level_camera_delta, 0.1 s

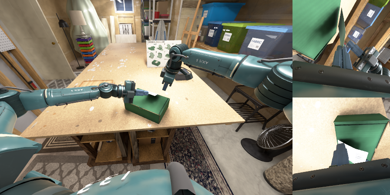R 105 313 464, -13 97 22, -34 16 -92, 0. L -2 328 438, 92 28 27, 18 -93 32, 0. Base. Head 15 39. Camera 477, 0 64 77, 100 0 0

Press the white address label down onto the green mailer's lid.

R488509504 L495515491500500500501 B500500500 E500500
